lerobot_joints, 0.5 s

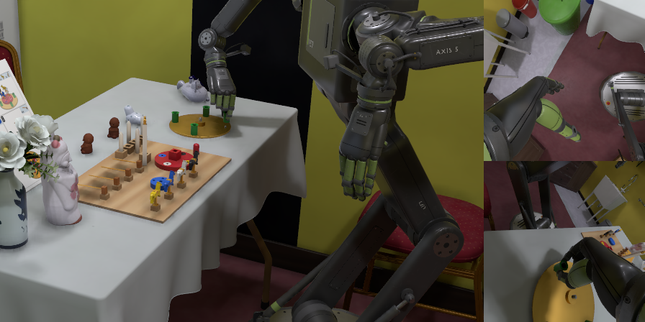R joints 8 95 -63 89 145 -57 -138, 187 -480 789, -1 1 -100, -10 99 2, 6, tips 15 34 123, 16 63 125, 7 45 63, -10 43 56, -22 42 51. L joints 65 132 -69 136 101 -78 41, 140 429 1030, -46 -32 -83, -68 -47 56, 96, tips 15 12 123, 21 -106 124, 4 -106 125, -13 -107 122, -28 -104 102. Torso joints 450. Base. Camera 726 1685 1635, -24 -88 -41, -97 24 6
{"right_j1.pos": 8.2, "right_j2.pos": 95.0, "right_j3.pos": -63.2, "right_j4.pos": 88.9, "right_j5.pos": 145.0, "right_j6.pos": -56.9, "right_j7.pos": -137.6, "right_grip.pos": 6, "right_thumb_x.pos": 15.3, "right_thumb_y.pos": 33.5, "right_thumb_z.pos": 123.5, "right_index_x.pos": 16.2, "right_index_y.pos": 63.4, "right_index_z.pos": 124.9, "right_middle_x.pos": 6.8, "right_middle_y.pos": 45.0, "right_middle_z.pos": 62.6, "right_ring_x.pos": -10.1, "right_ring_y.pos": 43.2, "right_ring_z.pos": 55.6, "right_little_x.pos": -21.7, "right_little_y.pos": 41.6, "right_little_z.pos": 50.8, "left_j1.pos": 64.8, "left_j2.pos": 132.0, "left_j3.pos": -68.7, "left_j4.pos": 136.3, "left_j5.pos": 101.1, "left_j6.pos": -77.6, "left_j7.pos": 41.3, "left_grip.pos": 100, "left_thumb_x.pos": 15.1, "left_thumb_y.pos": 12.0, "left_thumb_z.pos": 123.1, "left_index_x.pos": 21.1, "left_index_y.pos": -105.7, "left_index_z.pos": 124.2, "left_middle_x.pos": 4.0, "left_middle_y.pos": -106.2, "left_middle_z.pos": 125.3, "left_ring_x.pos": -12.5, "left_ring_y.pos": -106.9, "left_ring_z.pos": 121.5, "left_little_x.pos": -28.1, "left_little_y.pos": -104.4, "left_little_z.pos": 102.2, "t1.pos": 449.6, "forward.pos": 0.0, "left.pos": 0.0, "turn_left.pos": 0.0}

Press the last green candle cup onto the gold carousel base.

{"right_j1.pos": 8.2, "right_j2.pos": 94.7, "right_j3.pos": -63.1, "right_j4.pos": 88.8, "right_j5.pos": 144.5, "right_j6.pos": -56.7, "right_j7.pos": -137.2, "right_grip.pos": 0, "right_thumb_x.pos": 16.5, "right_thumb_y.pos": 48.6, "right_thumb_z.pos": 118.1, "right_index_x.pos": 18.3, "right_index_y.pos": 47.3, "right_index_z.pos": 119.6, "right_middle_x.pos": 6.9, "right_middle_y.pos": 45.0, "right_middle_z.pos": 62.6, "right_ring_x.pos": -10.2, "right_ring_y.pos": 43.5, "right_ring_z.pos": 55.4, "right_little_x.pos": -21.3, "right_little_y.pos": 41.5, "right_little_z.pos": 50.8, "left_j1.pos": 64.8, "left_j2.pos": 132.0, "left_j3.pos": -68.7, "left_j4.pos": 136.4, "left_j5.pos": 101.1, "left_j6.pos": -77.6, "left_j7.pos": 41.3, "left_grip.pos": 100, "left_thumb_x.pos": 15.1, "left_thumb_y.pos": 12.0, "left_thumb_z.pos": 123.1, "left_index_x.pos": 21.1, "left_index_y.pos": -105.6, "left_index_z.pos": 124.2, "left_middle_x.pos": 4.0, "left_middle_y.pos": -106.2, "left_middle_z.pos": 125.3, "left_ring_x.pos": -12.5, "left_ring_y.pos": -106.9, "left_ring_z.pos": 121.5, "left_little_x.pos": -28.1, "left_little_y.pos": -104.4, "left_little_z.pos": 102.2, "t1.pos": 449.6, "forward.pos": -0.1, "left.pos": 0.0, "turn_left.pos": 0.0}
